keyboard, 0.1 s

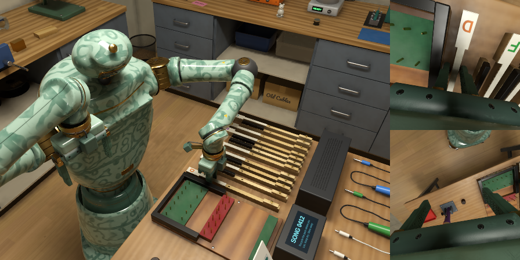R -265 601 552, 0 100 0, 64 0 77, 110. L 53 885 748, 0 100 -1, 49 1 87, 23. Base. Camera 1707, 0 66 75, 100 1 0

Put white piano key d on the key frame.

L> x23
